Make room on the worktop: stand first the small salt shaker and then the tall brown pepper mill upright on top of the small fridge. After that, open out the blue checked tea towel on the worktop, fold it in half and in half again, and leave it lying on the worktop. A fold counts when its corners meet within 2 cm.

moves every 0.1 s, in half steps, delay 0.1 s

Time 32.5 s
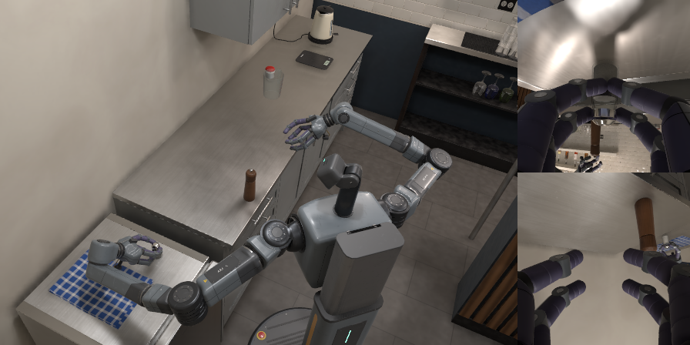C544 R556819644418557494507500400048t522466676i522534676m478534676r478466676e702801594 L417879529555565552431499573000t522512672i522495670m478478675r478524676e466817434

L500500500501500502500t500505501i500493502m500510496r500489496
Lt500516503i500479505m500496499r500502499
Lt500523504i500470506m500487500r500512500
L502500499t500518503i500473505m500486501r500514501
Li500485502m500489501
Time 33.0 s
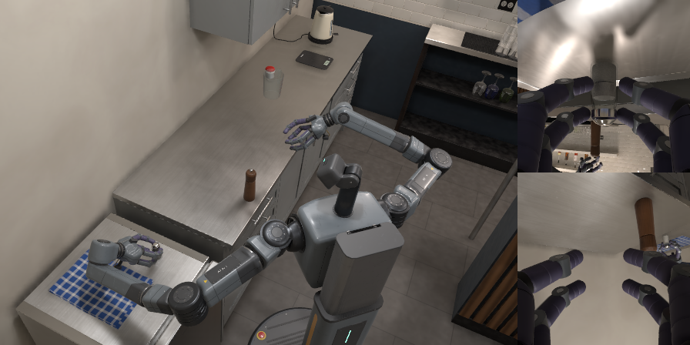C544 R556819644418557494507500400048t522466676i522534676m478534676r478466676e702801594 L417879529554565553431499573045t522534676i522469676m478468676r478532676e467817433

Lm500495500r500505500
Lm500499500r500501500
hold
hold
L500474500
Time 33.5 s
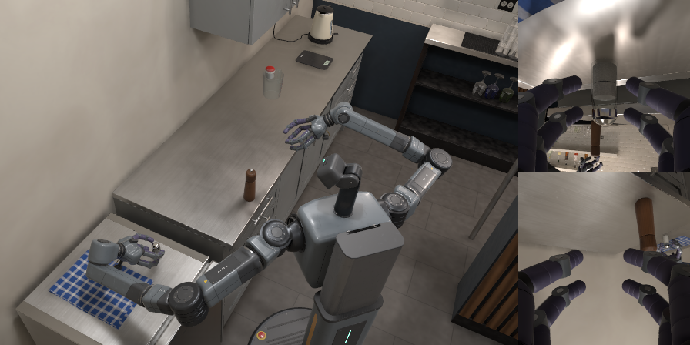C544 R556819644418557494507500400048t522466676i522534676m478534676r478466676e702801594 L417879529554565553431499573054t522536676i522463676m478463676r478537676e467817433

L500444500
L503420503e502496495
L511408509498500501500t500504500i500496500m500497500r500503500e504500494
L535418528494502506500t500511500i500489500m500489500r500511500
L557436548489502510500r500510500
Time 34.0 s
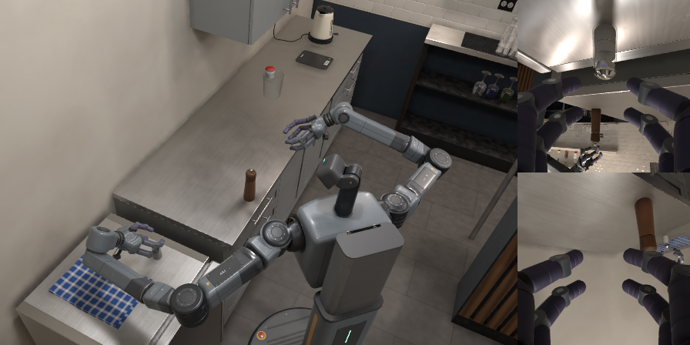C544 R556819644418557494507500400048t522466676i522534676m478534676r478466676e702801595 L421860531553568551431499573062t522541676i522459676m478460676r478540676e468815431

L570446561489502512500t500507500
L572452562489502512500e498494501
L572454562487502513500e491496510
L572454562487502513500e484492516
L574454561487502513500
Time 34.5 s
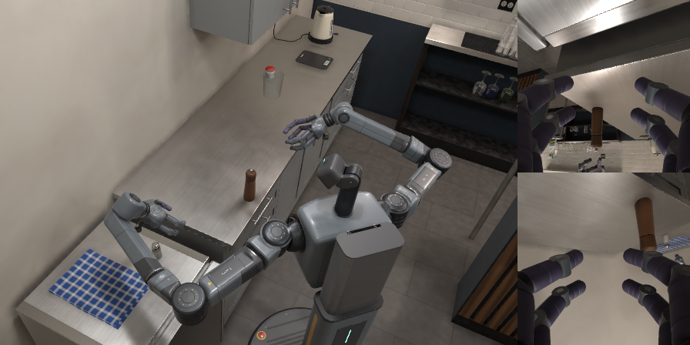C544 R556818644418557494507500400048t522466676i522534676m478534676r478466676e702801595 L440846548544580541433499574075t522547676i522453676m478453676r478547676e467812432

L574454561487502513500
L574454561489502512500
L572454562489502512500e461486554
L572456562487502513500e458488561
L575458563488502515500
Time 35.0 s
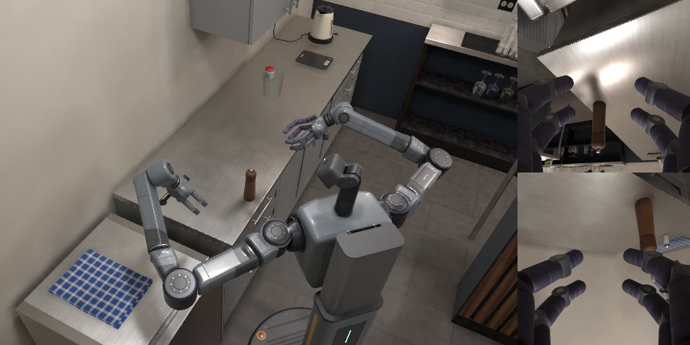C544 R556819644418557494507500400048t522466676i522534676m478534676r478466676e702801594 L460834564533589531434499575076t522547676i522453676m478453676r478547676e457807445

L577464564488502515500
L577464564487502513500
L577468564487502513500
L578472566488502515500
L580478566488502515500
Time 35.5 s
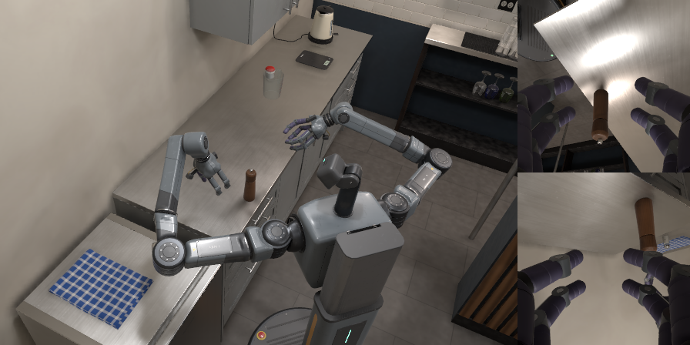C544 R556819644418557494507500400048t522466676i522534676m478534676r478466676e702801594 L481825582521596519435499576076t522547676i522453676m478453676r478547676e446799472

L582484567486502515500
L582494567486500515500e501458631
L581500569488500515500
L580504567488502515500
L577508564488502515500
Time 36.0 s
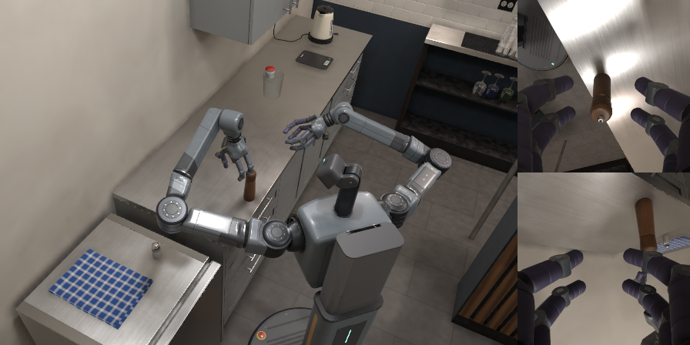C544 R556819644418557494507500400048t522466676i522534676m478534676r478466676e702801595 L502824600507600505436500577076t522547676i522453676m478453676r478547676e448789508

L564508552491502511500
L547504537494502508500
L523502517
hold
hold
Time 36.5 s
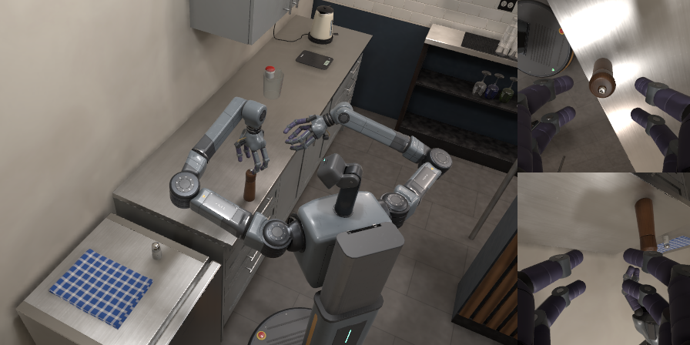C544 R556819644418557494507500400048t522466676i522534676m478534676r478466676e702801595 L513825609500600500437500577076t522547676i522453676m478453676r478547676e454785524

hold
L500520500
L502542499e496508493
L499554498
L499558498
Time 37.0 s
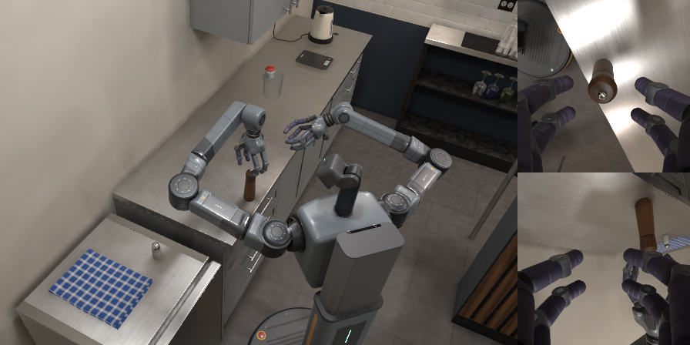C544 R556819644418557494507500400048t522466676i522534676m478534676r478466676e702801594 L513833608500600500437500578076t522547676i522453676m478453676r478547676e453787523

L501562497
L502560499
L501552502
L502542499
L499524498
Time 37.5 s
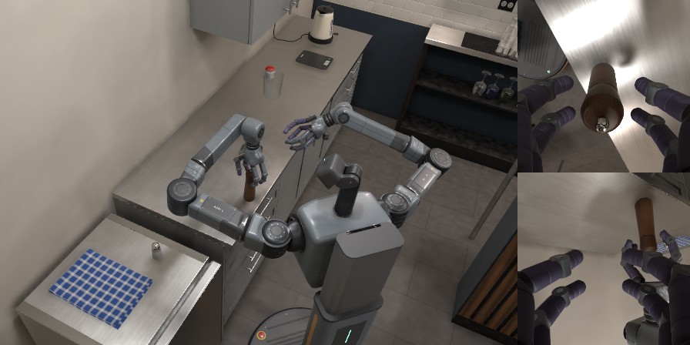C544 R556819644418557494507500400048t522466676i522534676m478534676r478466676e702801595 L513849608500600500437500578076t522547676i522453676m478453676r478547676e451792522

L499508498
hold
hold
Lt500496500i500504500m500504500r500496500
Lt500495500i500505500m500505500r500495500
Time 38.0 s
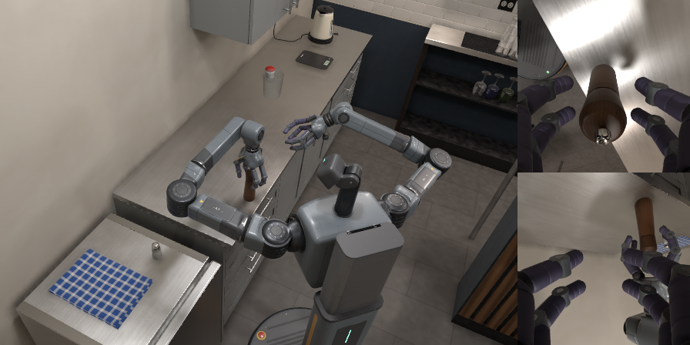C544 R556819644418557494507500400048t522466676i522534676m478534676r478466676e702801595 L513849608500600500437500578074t522547676i522453676m478453676r478547676e451793522

Lt500495500i500505500m500505500r500495500
Lt500495500i500505500m500505500r500495500
Lt500495500i500505500m500505500r500495500
Lt500494500i500505500m500505500r500495500
Lt500494500i500505500m500505500r500495500
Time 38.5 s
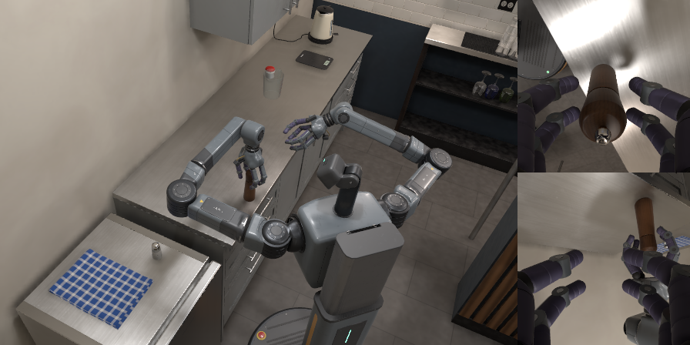C544 R556819644418557494507500400048t522466676i522534676m478534676r478466676e702801595 L513849608500600500437500578058t522538676i522461676m478461676r478539676e451793522

Lt500494500i500506500m500505500r500495500
Lt500494500i500506500m500505500r500495500
Lt500494500i500506500m500505500r500495500
Lt500494500i500506500m500505500r500495500
Lt500494500i500506500m500505500r500495500
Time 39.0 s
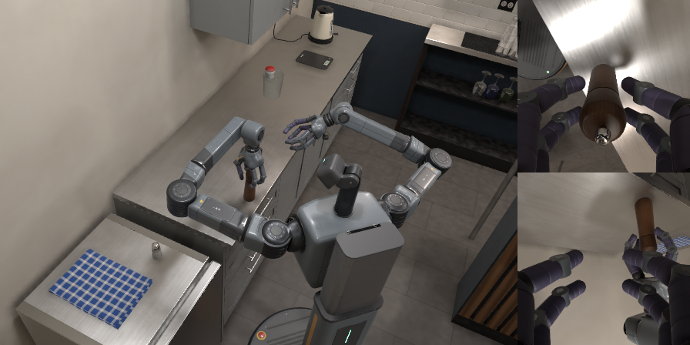C544 R556819644418557494507500400048t522466676i522534676m478534676r478466676e702801594 L513849608500600500437500578040t522528676i522469676m478468676r478532676e451793522

Lt500494500i500506500m500505500r500495500
Lt500494500i500506500m500505500r500495500
Lt500494500i500506500m500505500r500495500
Lt500494500i500506500m500505500r500495500
Lt500494500i500506500m500505500r500495500
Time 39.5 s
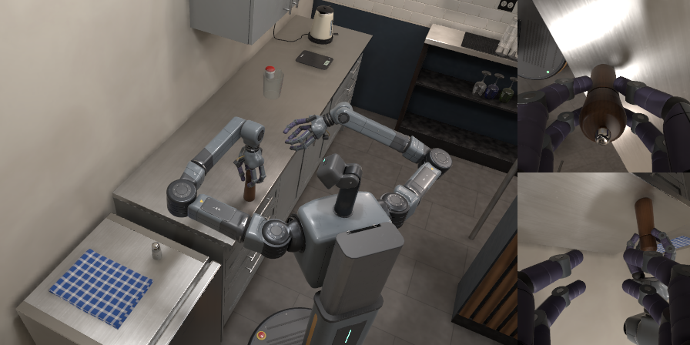C544 R556819644418557494507500400048t522466676i522534676m478534676r478466676e702801595 L513849608500600500437500578021t522519676i522478676m478475676r478524676e451793522

Lt500494500i500506500m500501500r500495500
Lt500500499i500502500r500499500
Lt500493497i500511496m500512496r500489496
Lt500486494i500520491m500522492r500480492
Lt500480491i500527487m500529488r500472488
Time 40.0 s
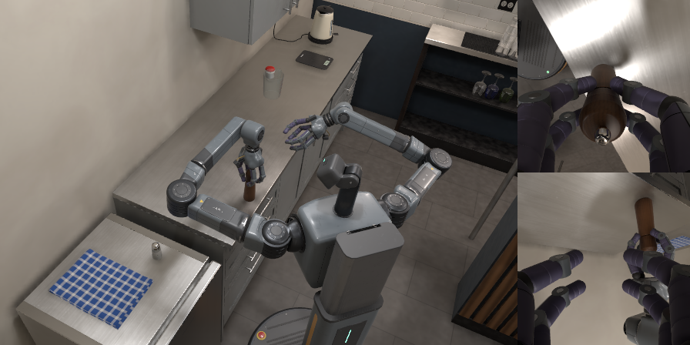C544 R556819644418557494507500400048t522466676i522534676m478534676r478466676e702801595 L513849608500600500437500578010t523514675i522484675m478477676r478522676e451793522

Lt499483492
hold
hold
L496474495
L489454487500498500500
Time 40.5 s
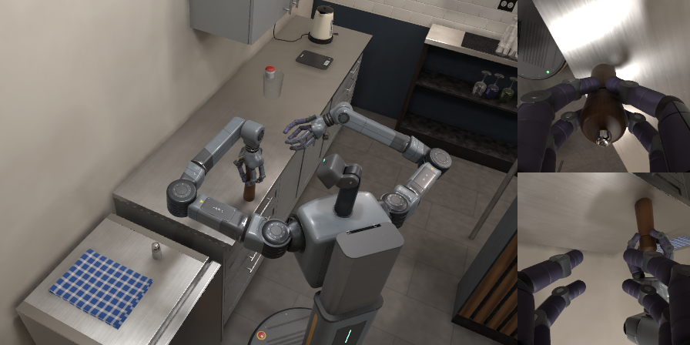C544 R556819644418557494507500400048t522466676i522534676m478534676r478466676e702801594 L513847608500600500437500578006t523511674i522486674m478478675r478522676e451792522

L469458460500496500500
L449478431500494500500
L436490418500492500500e474506401
L433496417498492501500
L436498418498494501500
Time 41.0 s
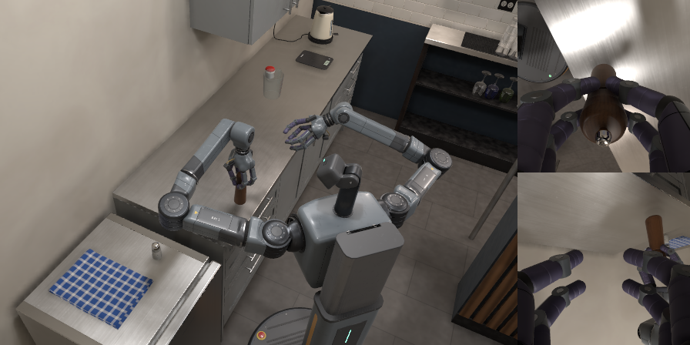C544 R555819644418557494507500400048t522466676i522534676m478534676r478466676e702801595 L499841591500600501432500574006t523511674i522486674m478478675r478522676e446793501

L438498420498494501500
L438498418498494501500
L435498417497492499500
L435498417497492499500
L436498418498494501500
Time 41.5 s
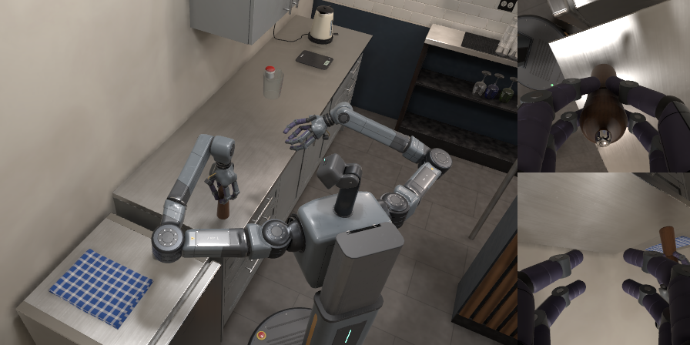C544 R556819644418557494507500400048t522466676i522534676m478534676r478466676e702801594 L482841568501600501428500569006t523511674i522486674m478478675r478522676e447800471

L438500418498494501500
L438498418498492501500
L436498418498492501500e540532412
L434498419498494501500e542534420
L436500418498494501500e548520420
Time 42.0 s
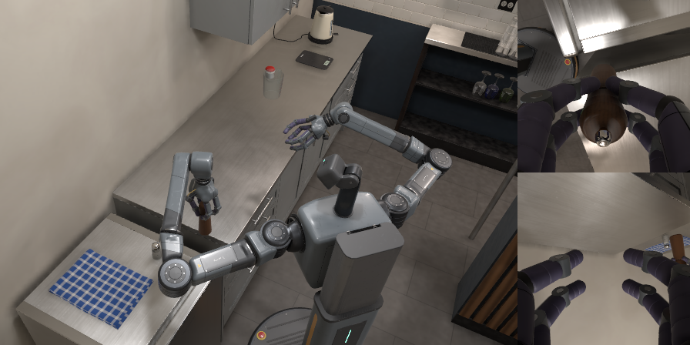C544 R556819644418557494507500400048t522466676i522534676m478534676r478466676e702801594 L464841546501600500423500564006t523511674i522486674m478478675r478522676e457808445

L437500420498492501500e553496420
L438500418498492501500e559478420
Re498502501 L439504422498494501500e564460427
L447528432499494503500e561462439
L458556447
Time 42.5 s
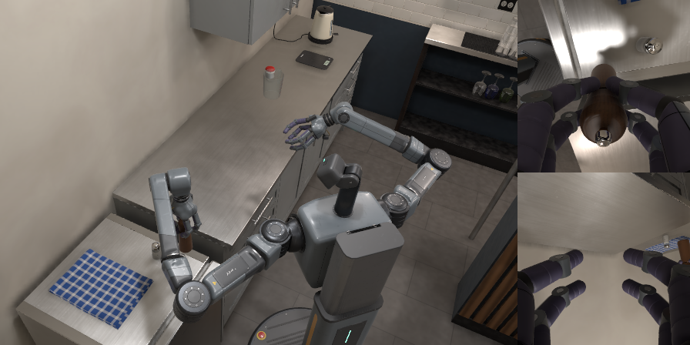C544 R556818644418557494507500400048t522466676i522534676m478534676r478466676e701802595 L447844524500600500419500559006t523511674i522486674m478478675r478522676e474802424

L477576470500498500500
L491580493500498500500
L500562500
L503538501e503504497
L502522499
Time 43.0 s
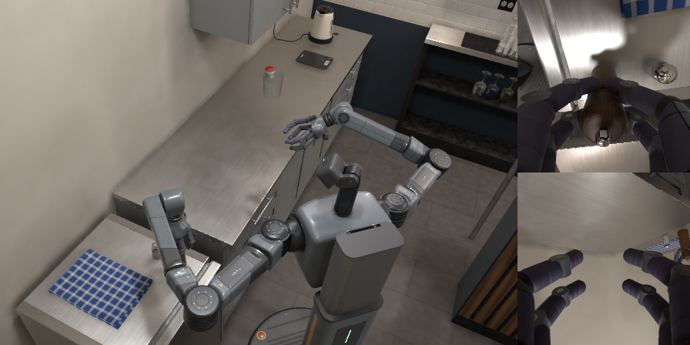C544 R556819644418557494507500400048t522466676i522534676m478534676r478466676e701802595 L444862521501600500419501558006t523511674i522486674m478478675r478522676e478801420

L500516500
L500508500
hold
hold
L502498499
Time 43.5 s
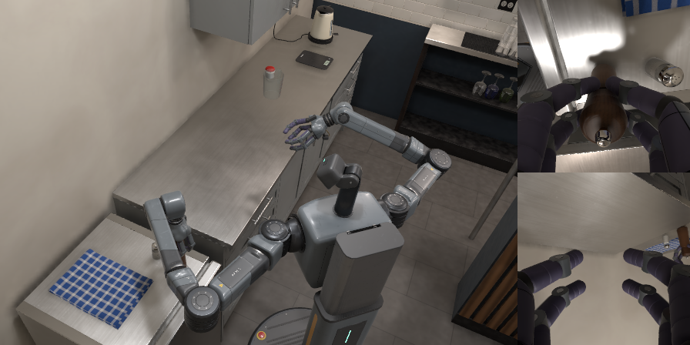C544 R556819644418557494507500400048t522466676i522534676m478534676r478466676e701802595 L444864520500600500419500558006t523511674i522486674m478478675r478522676e479801420

L501496497t499487493i500522489m500526489r500473488
Lt499497497i500511494m500515493r500484493
Lt499517501i500489500m500495499r500505499
Lt499527502i500473501m500481500r500519500
Lt499530502i500469502m500478501r500521500
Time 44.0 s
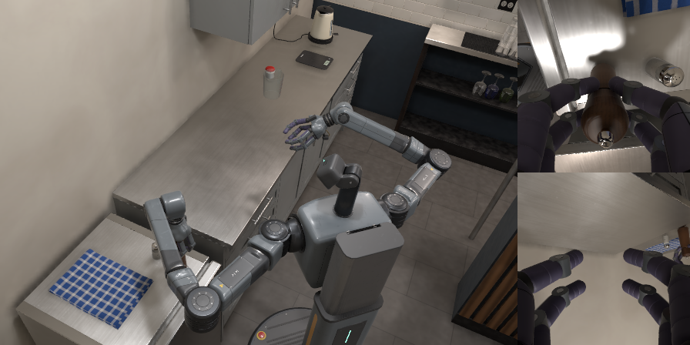C544 R556819644418557494507500400048t522466676i522534676m478534676r478466676e701802595 L445864520500600500419500558030t523526675i522477674m478473675r478527675e479801420

Lm500482501
Lt500507500i500491500m500493500r500507500
Li500499500
Lt500499500
hold
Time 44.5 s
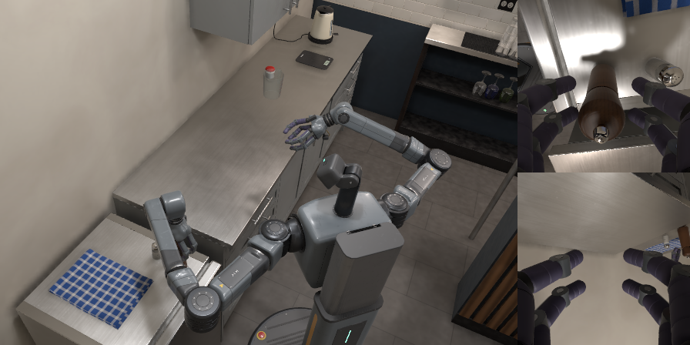C544 R556819644418557494507500400048t522466676i522534676m478534676r478466676e701802595 L445863520500600500419500558067t522543676i522457675m478457675r478543676e479801420

hold
L500470500
L500438500e494504506
Re498496501 L499412503e487504511
Re498498501 L495404498e489484510
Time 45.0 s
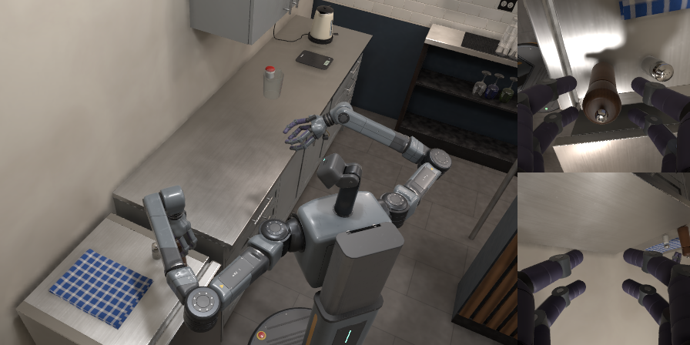C544 R556819644418557494507500400048t522466676i522534676m478534676r478466676e701802595 L444851520500600500418500558067t522543676i522457675m478457675r478543676e478801421

L473438471497496499500e507474496
Re500496500 L448480446498494501500t500496500i500504500m500504500r500496500e527480480
L433514430500494500500t500495500r500495500e536492475
L430534425500494500500t500495500i500505500m500504500e536498475
L430544425500492500500t500495500i500504500m500504500r500495500e531502479
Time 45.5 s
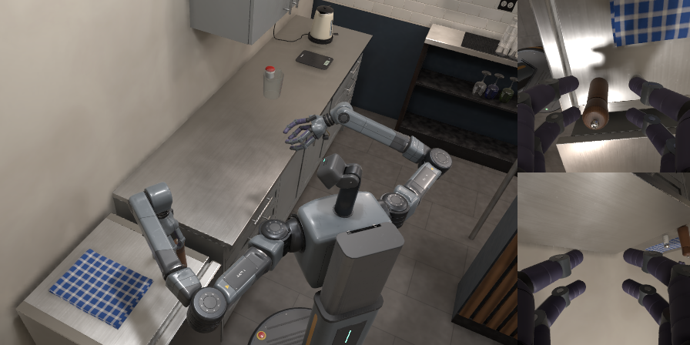C544 R556819644418557494507500400048t522466676i522534676m478534676r478466676e702801594 L429848504501600500416501554057t522538676i522461676m478461675r478539676e484797417

L430544427498492501500t500495500i500504500m500504500r500495500e524506483
L430544427499492503500i500504500m500504500
L432544424501494502500
L432544424501494502500t500492498i500511498m500511498r500489498e511502494
L430544427499492503500t500498500i500503500m500503500r500497500e500506500
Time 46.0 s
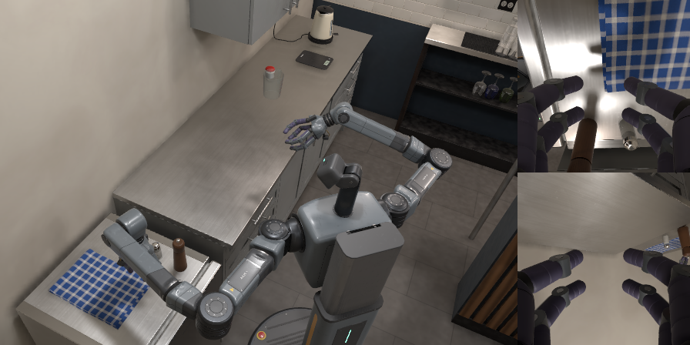C544 R556819644418557494507500400048t522466676i522534676m478534676r478466676e702801594 L410861484501600500412501548041t522530675i522470675m478469675r478530675e489798414

L430542427499492503500t500502501i500499501m500499501r500501501e496510501
L433540430499494503500m500496501e491506505
L446536442499496503500e491506505
L460524459500496500500
L478510480
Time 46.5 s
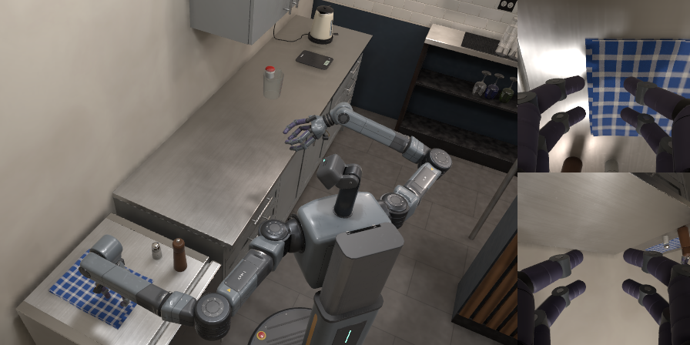C544 R556818644418557494507500400048t522466676i522534676m478534676r478466676e702801594 L395869469501600500410501543048t522533676i522467676m478466676r478533676e486800415

L494504494
L501500502499500503500
L503498501
hold
hold
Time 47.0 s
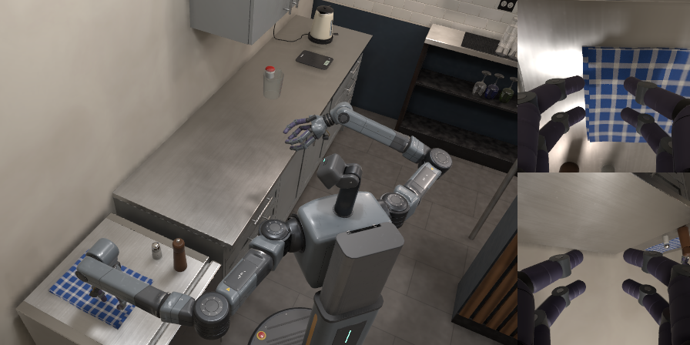C544 R556819644418557494507500400048t522466676i522534676m478534676r478466676e702801594 L395870468500600500410500543048t522533676i522467676m478466676r478533676e486800415

hold
L499528496
L499558490
L495576487e499520498
Re500498500 L495580487e500526500
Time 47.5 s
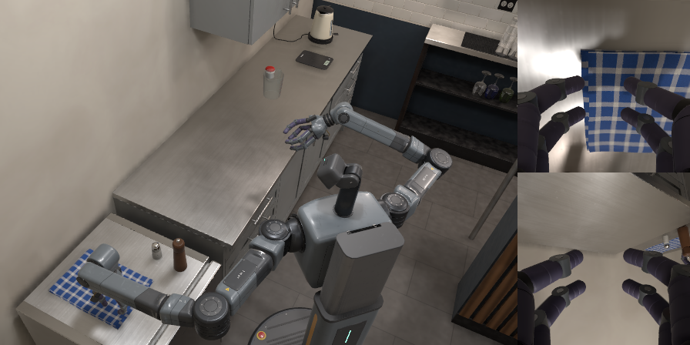C544 R556819644418557494507500400048t522466676i522534676m478534676r478466676e702801594 L394880466500600499410501543048t522533676i522467676m478466676r478533676e486802415

L497562492
L499536498
L502516499
L502504499
L500504500500500500500r500501500
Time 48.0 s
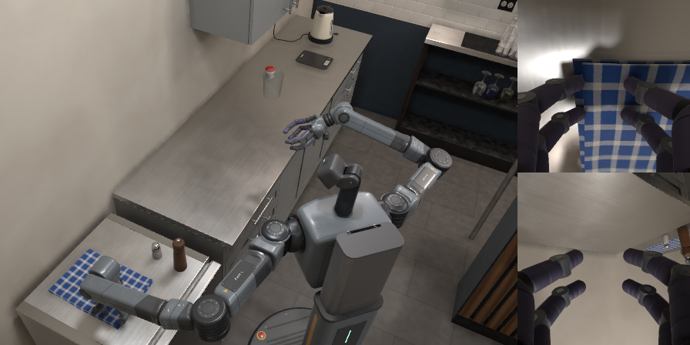C544 R556819644418557494507500400048t522466676i522534676m478534676r478466676e702801594 L394889465500600500410500543048t522534676i522467676m478466676r478533676e486804415

hold
hold
L502506499
L502508499
Lt499501499
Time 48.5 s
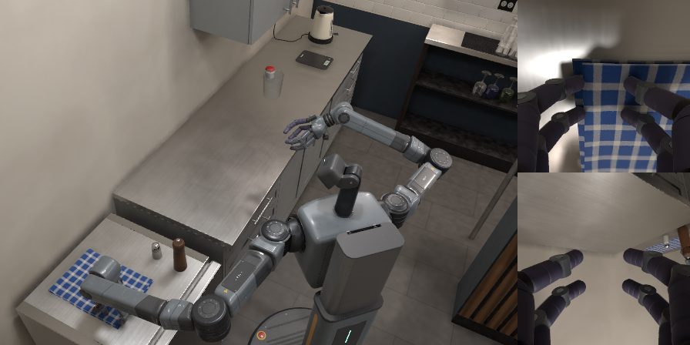C544 R556819644418557494507500400048t522466676i522534676m478534676r478466676e702801594 L394890465499600500410499543048t522533676i522467676m478466676r478533676e486805415

L500508500r500501501
Li500499500
Lm500500501r500502501
Li500502499m500501500r500499500
L500502500t501497500i500507499m500507499r500494499
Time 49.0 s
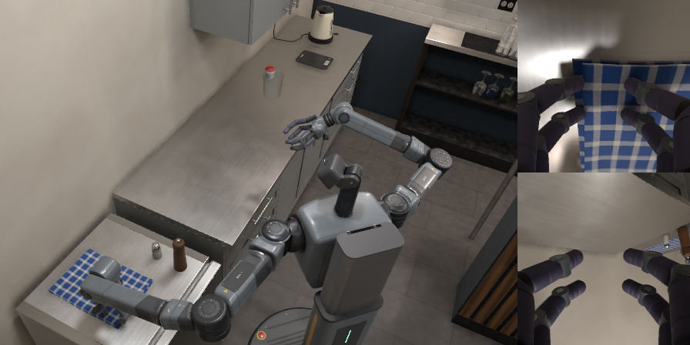C544 R556819644418557494507500400048t522466676i522534676m478534676r478466676e702801594 L394890465499600500410499543048t522534675i522467676m478467676r478533676e486805415

L500496500t501493499i500512497m500512497r500488497
Lt500492498i500513497m500512497r500487497
Lt500495499i500507499m500507499r500492499
Li500502501m500501501r500498501
Lt500500501i500498501m500498501r500502501
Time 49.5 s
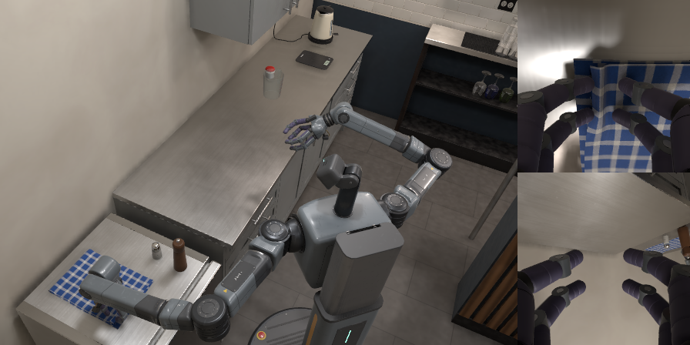C544 R556819644418557494507500400048t522466676i522534676m478534676r478466676e702801594 L394889465500600500410500543028t522526674i522479673m478478674r478521674e486804415

Lt500507502i500488502m500489502r500512502
Li500488502m500489502r500512502
L500498500t500506501
hold
hold
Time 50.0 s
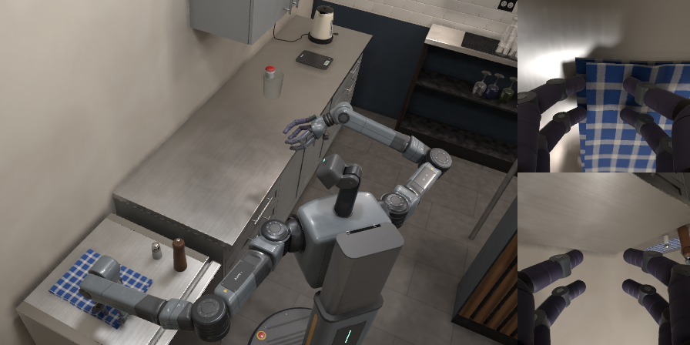C544 R556819644418557494507500400048t522466676i522534676m478534676r478466676e702801594 L394889465500600500410500543047t522533676i522467676m478467676r478533676e486804415

hold
hold
hold
hold
Lt500496500i500505500m500505500r500495500
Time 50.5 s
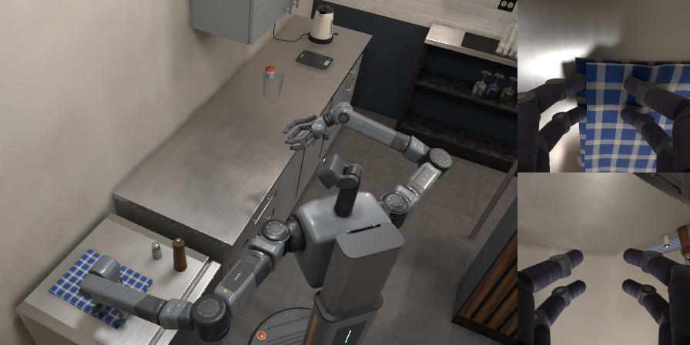C544 R556819644418557494507500400048t522466676i522534676m478534676r478466676e702801594 L394889465500600500410500543047t522533676i522467676m478467676r478533676e486804415

hold
Lt500496500i500505500m500505500r500495500
Lt500496500i500505500m500505500r500495500
Lt500496500i500505500m500505500r500495500
Lt500496500i500505500m500505500r500495500
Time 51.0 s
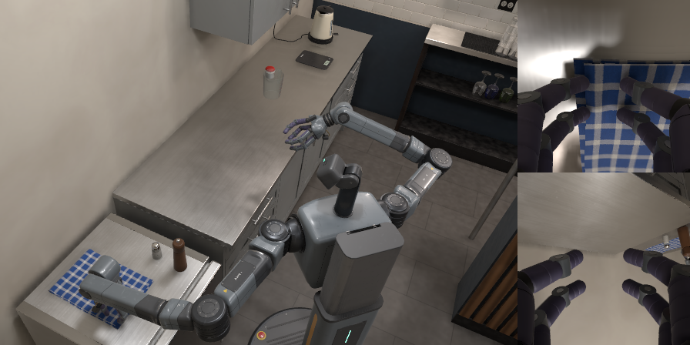C544 R556819644418557494507500400048t522466676i522534676m478534676r478466676e702801594 L394889465500600500410500543033t522527676i522474676m478474676r478526676e486804415

Lt500496500i500505500m500505500r500495500
Lt500496500i500505500m500505500r500495500
Lt500496500i500505500m500505500r500495500
Lt500496500i500505500m500505500r500495500
Lt500496500i500505500m500505500r500495500
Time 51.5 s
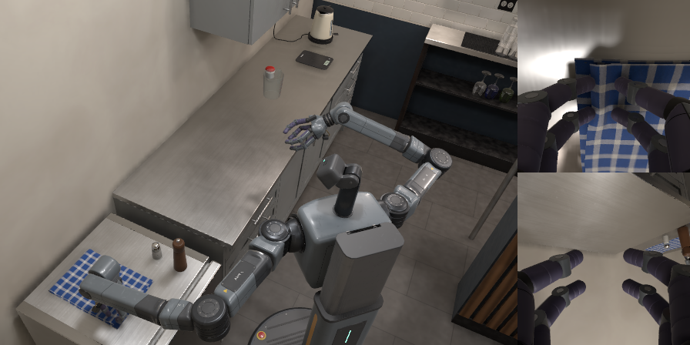C544 R556819644418557494507500400048t522466676i522534676m478534676r478466676e702801594 L394889465500600500410500543020t522521676i522481676m478481676r478518676e486804415

Lt500496500i500505500m500505500r500495500
Lt500496500i500505500m500506500r500495500
Lt500496500i500505500m500506500r500495500
Lt500495500i500505500m500506500r500495500
Lt500495500i500505500m500506500r500495500
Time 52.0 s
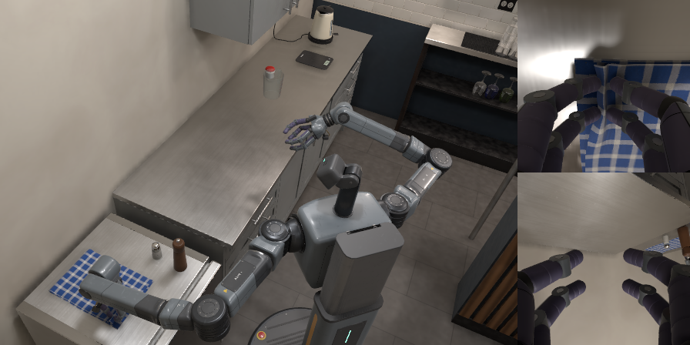C544 R556819644418557494507500400048t522466676i522534676m478534676r478466676e702801594 L394889465500600500410500543007t522515676i522489676m478489676r478511676e485804415

Lt500495500i500505500m500506500r500495500
Lt500495500i500505500m500507499r500494500
Lt500495500i500506500m500508499r500493499
Lt500493499i500507499m500504498r500497498
Lt500492497i500510495m500513494r500488495
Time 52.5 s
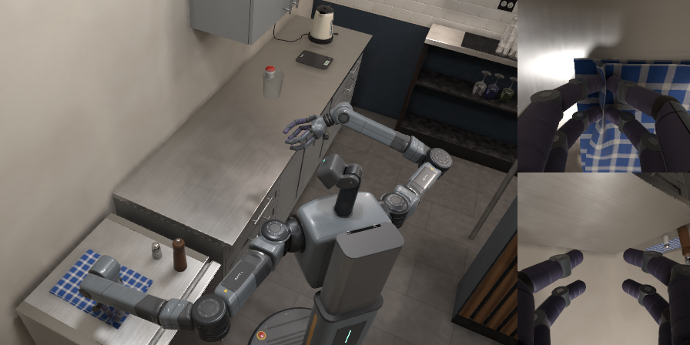C544 R556819644418557494507500400048t522466676i522534676m478534676r478466676e702801594 L394889465500600500410500543001t522511678i522491678m478490678r478510678e486804415

Lt500481491i500526486m500529485r500472486
Lt500471483i500540474m500542474r500459475
Lt500469482i500544471m500546470r500455471
hold
hold
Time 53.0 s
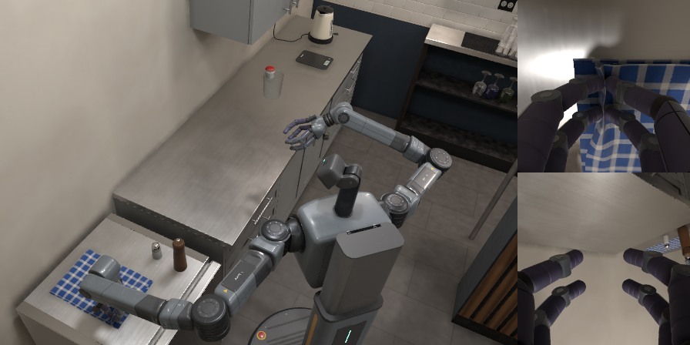C544 R556819644418557494507500400048t522466676i522534676m478534676r478466676e702801594 L394889465500600500410500543000t522509676i522492677m478491677r478510677e486804415

hold
L500488500
L502474499
L502468499
L502470499e503498497
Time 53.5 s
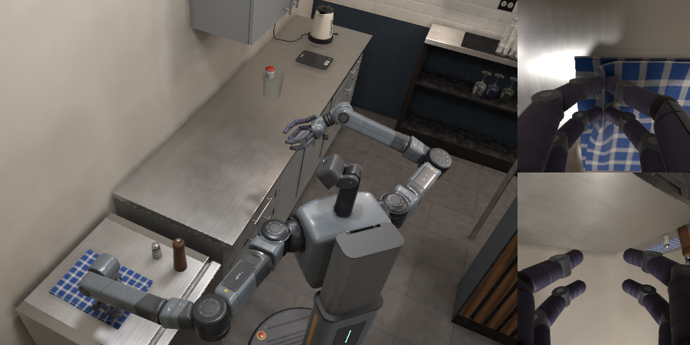C544 R556819644418557494507500400048t522466676i522534676m478534676r478466676e702801594 L394884465500600500410500543000t522508676i522492677m478491677r478510677e486803415

L500482500e502504499
hold
hold
hold
hold
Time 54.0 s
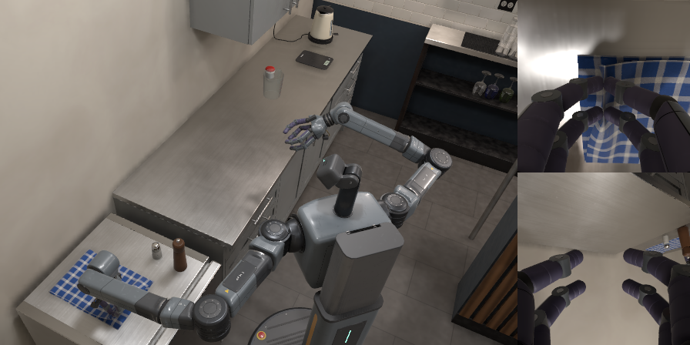C544 R556819644418557494507500400048t522466676i522534676m478534676r478466676e702801594 L394882465500600500410500543000t522508676i522492677m478491677r478510677e486803415

hold
hold
hold
hold
hold
